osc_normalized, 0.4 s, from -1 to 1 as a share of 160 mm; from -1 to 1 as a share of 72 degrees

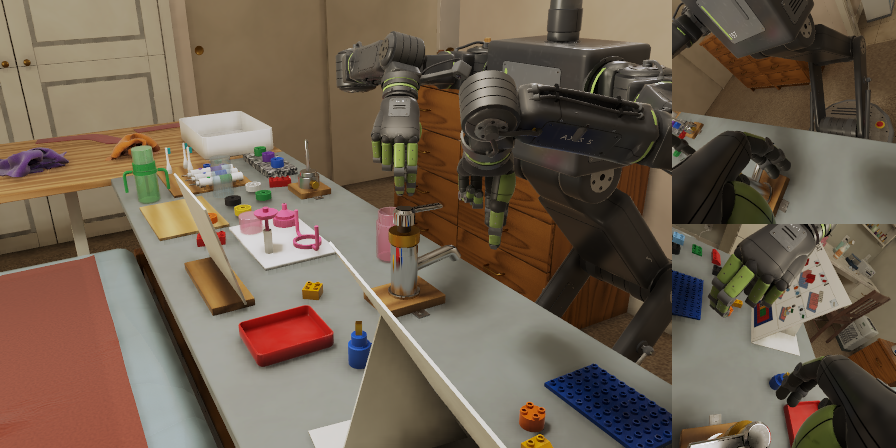R 462 122 231, 0 0 -100, 57 82 0, 52, tips 15 13 124, 23 80 125, 6 80 125, -10 40 67, -22 39 59. L 435 318 209, -1 0 -100, 65 76 0, 63, tips 15 -8 124, 24 -86 125, 6 -86 125, -10 -40 66, -21 -39 59. Base. Camera 975 949 546, -39 -84 -37, -90 43 -4

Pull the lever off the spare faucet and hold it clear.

[0.008, -0.035, -0.248, 0.000, 0.000, 0.000, -0.07, 0.000, 0.000, 0.000, 0.000, 0.000, 0.000, 0.000, 0.000, 0.000, 0.000, 0.000, 0.000, 0.000, 0.000, 0.000, 0.000, 0.000, 0.000, 0.000, 0.000, 0.000, -0.32, 0.000, 0.000, 0.000, 0.000, 0.000, 0.000, 0.000, 0.000, 0.000, 0.000, 0.000, 0.000, 0.000, 0.000, 0.000, 0.000, 0.000, 0.000]
